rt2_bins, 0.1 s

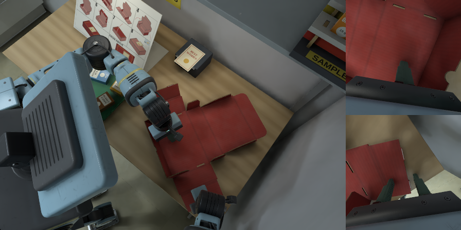R 510 -278 14, 1 6 -100, -6 -100 -6, 51. L 524 -17 17, 17 -26 -95, -99 -7 -15, 0. Base. Camera 379 -268 1003, 18 32 -93, 90 -43 3

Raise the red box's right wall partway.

0 127 132 129 128 128 128 136 128 128 128 128 128 128 255 128 128 128
